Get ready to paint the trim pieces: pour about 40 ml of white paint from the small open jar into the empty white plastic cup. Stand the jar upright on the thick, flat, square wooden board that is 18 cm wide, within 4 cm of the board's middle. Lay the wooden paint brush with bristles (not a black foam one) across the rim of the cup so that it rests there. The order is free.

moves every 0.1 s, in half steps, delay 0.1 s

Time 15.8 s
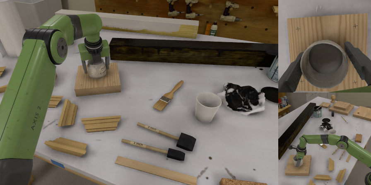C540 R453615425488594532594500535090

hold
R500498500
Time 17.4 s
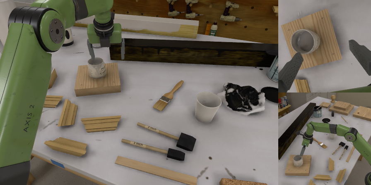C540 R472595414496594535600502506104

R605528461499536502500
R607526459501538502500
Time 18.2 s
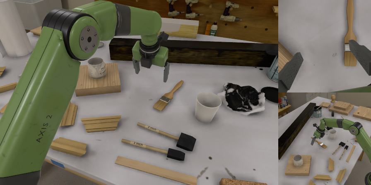C540 R515606398510594533590506456104

R566554476500524500500
R538554486500514500500
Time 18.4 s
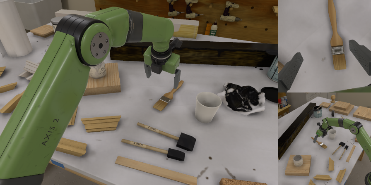C540 R524610394513594533584507446104

R517544493
R504524499
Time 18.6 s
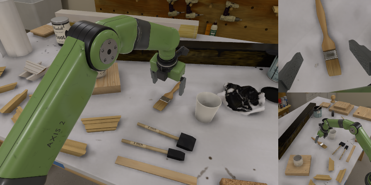C540 R529615392515594532581507441104

hold
hold
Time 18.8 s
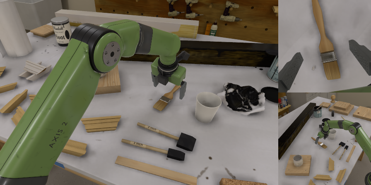C540 R529618392515594532580507441104

R498500501
hold
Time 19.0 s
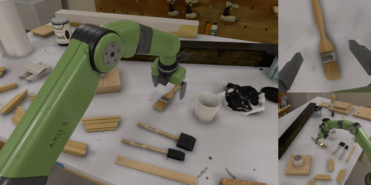C540 R529619392515594532581507441104

hold
R500518500500500500460
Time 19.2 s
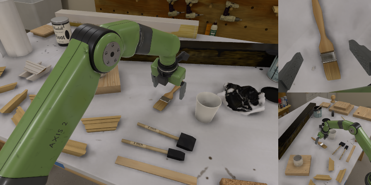C540 R529619392515594532581507441104

R498534501500500500460
R498540501500502500460
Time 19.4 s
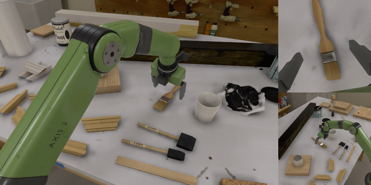C540 R529619392515594532581507441104

R498532501500502500460
R500526500500500500463
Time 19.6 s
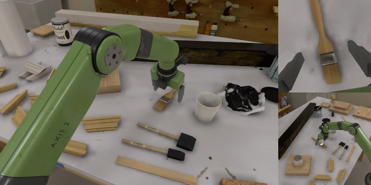C540 R529624392515594532580507441092

R500520500
R500512500
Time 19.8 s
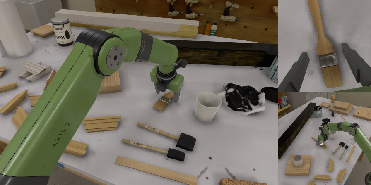C540 R529627393515594532580507441064

hold
hold
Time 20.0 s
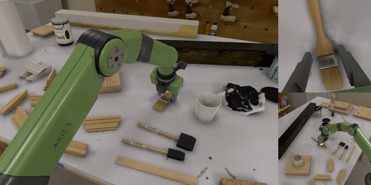C540 R529628392515594532580507441055

hold
R500502500500500500460
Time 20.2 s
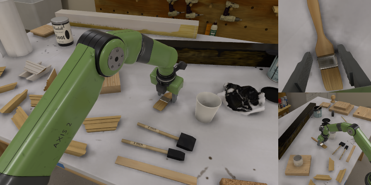C540 R529628393515594532580507441055

R502502499500500500460
R500504500500500500460
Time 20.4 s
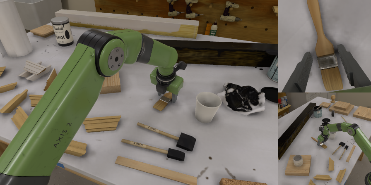C540 R529628393515594532580507441054

R500504500500500500460
R500504500500500500490
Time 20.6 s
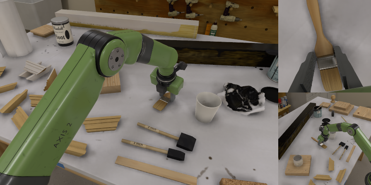C540 R529628393515594532580507441040

R500504500500500500490
R500504500500500500490
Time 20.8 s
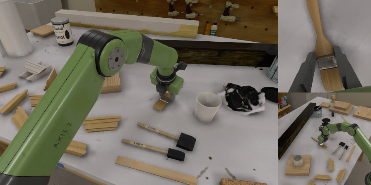C540 R529628393515594532580507441039

hold
hold
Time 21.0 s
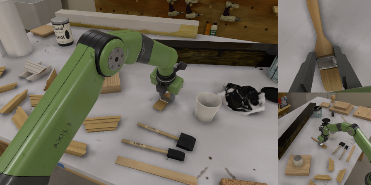C540 R529628393515594532580507441039

hold
hold
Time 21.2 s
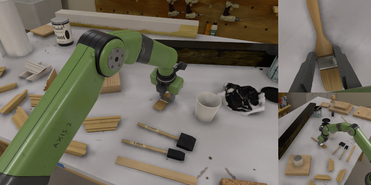C540 R529628393516594532580507441039

R500484494
R500462487
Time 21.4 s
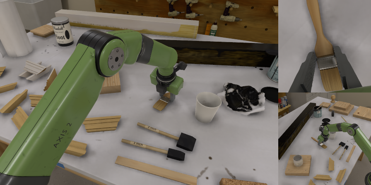C540 R529628393516594532580507441039

R506434477
R511420469
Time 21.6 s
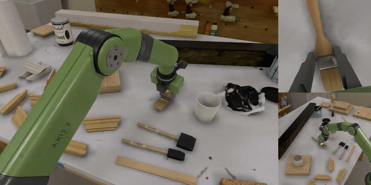C540 R529625391515594532580507441039

R523412459
R535416451
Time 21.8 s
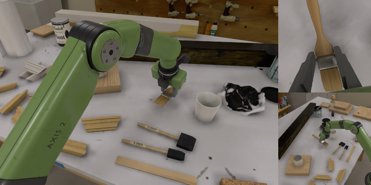C540 R530617388515594532580507441039

R552432446
R568450441
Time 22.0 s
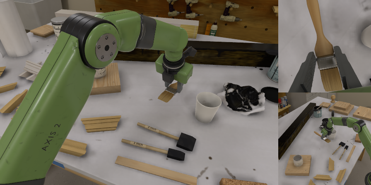C540 R533609384515594532580507441039

R580466440
R584476441
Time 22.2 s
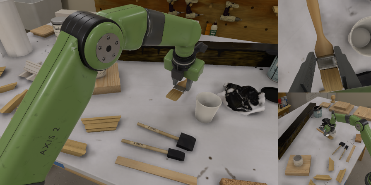C540 R540603378515594532580507441039

R580494446
R569510454
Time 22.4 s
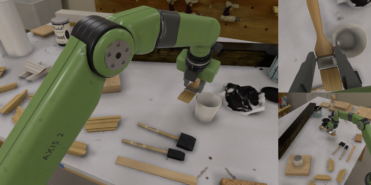C540 R548601372515594532580507441039

R544526472
R517534488
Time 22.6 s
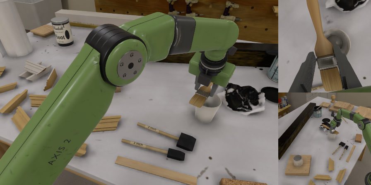C540 R555601367515594532580507441039

R502530499
R500522500
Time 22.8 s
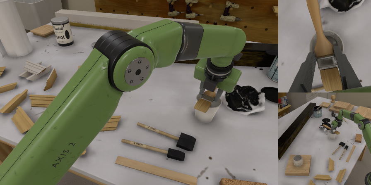C540 R557604365515594532580507441039

hold
hold
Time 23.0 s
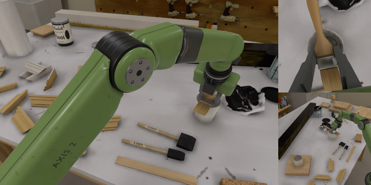C540 R557607365515594532580507441039

hold
R500502500501500502513
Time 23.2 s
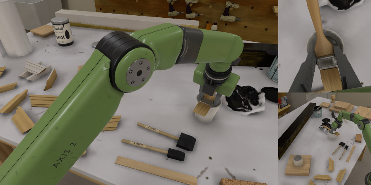C540 R557607365515594532580507441039

hold
R500500500
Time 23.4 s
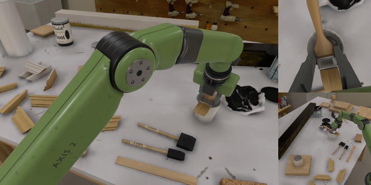C540 R557607365515594532580507441039

hold
hold
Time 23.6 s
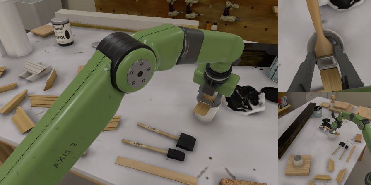C540 R557607365515594532580507441047

hold
hold
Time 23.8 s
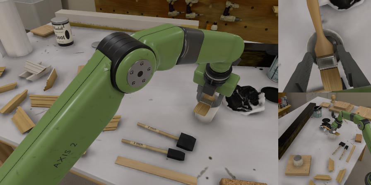C540 R557607365515594532580508441052

hold
hold
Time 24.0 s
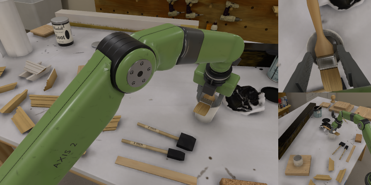C540 R557607365515594532580508441052

hold
R499480498
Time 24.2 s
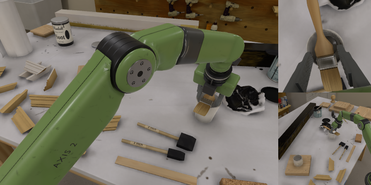C540 R557607365515594532580508441052

R499458498
R499432496
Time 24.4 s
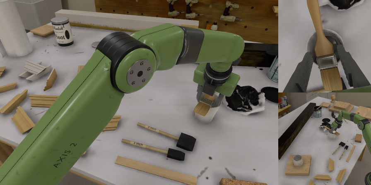C540 R557606365515594532580508441052

R496418493
R495410489
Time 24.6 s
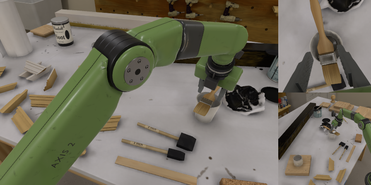C540 R557600365515594532580508441052

R494416487
R495434489
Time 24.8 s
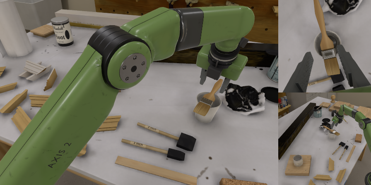C540 R557591364515594532580507441052

R496456493
R499480496
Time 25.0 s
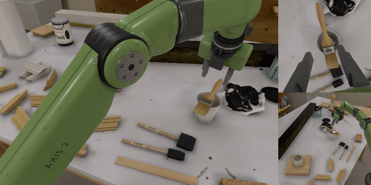C540 R556583363515594532580507441052

hold
R500500500
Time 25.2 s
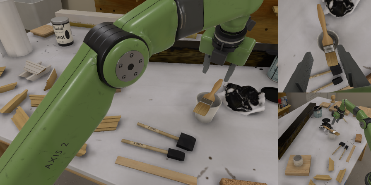C540 R556580362515594532580508441052

hold
hold
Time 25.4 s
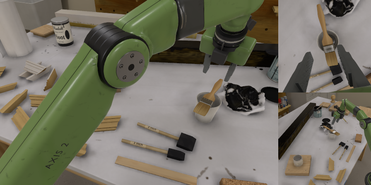C540 R556580362515594532580508441052

R500500500500500500540
R500500500500500500540
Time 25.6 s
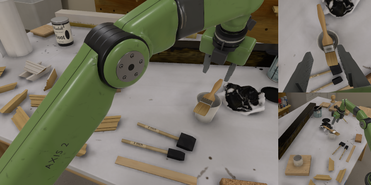C540 R556580362515594532580508441052

R500500500500500500540
R500500500500500500540
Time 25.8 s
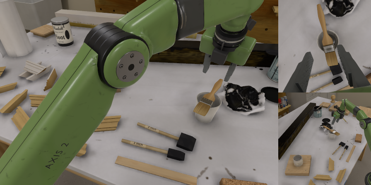C540 R556580362515594532580508441052

R500500500500500500540
R500500500500500500529
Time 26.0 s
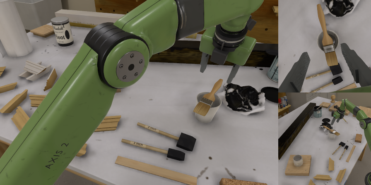C540 R556580362515594532580508441075

hold
hold
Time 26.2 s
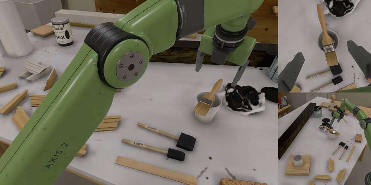C540 R556580362515594532580508441103

hold
hold
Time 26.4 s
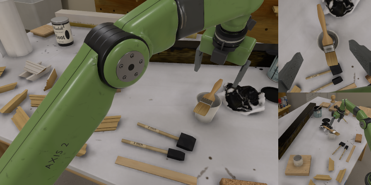C540 R556580362515594532580508441104

hold
hold
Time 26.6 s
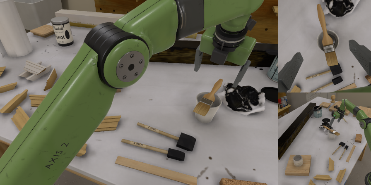C540 R556580362515594532580508441104

hold
hold
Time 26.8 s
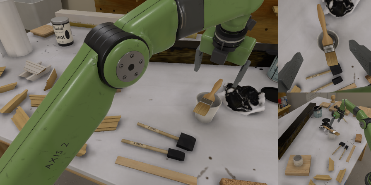C540 R556580362515594532580508441104

hold
hold
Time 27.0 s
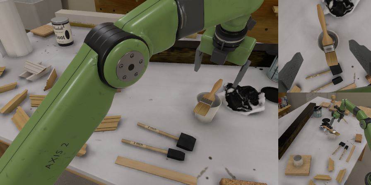C540 R556580362515594532580508441104

hold
hold
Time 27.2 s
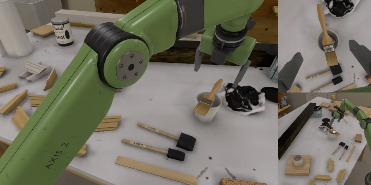C540 R556580362515594532580508441104

hold
hold
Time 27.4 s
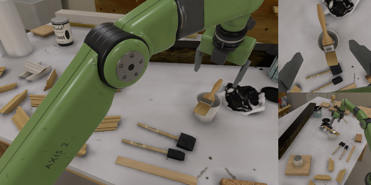C540 R556580362515594532580508441104

hold
hold
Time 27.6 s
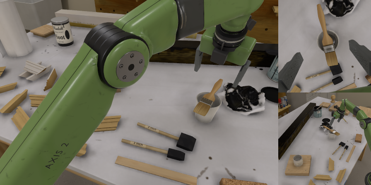C540 R556580362515594532580508441104

done
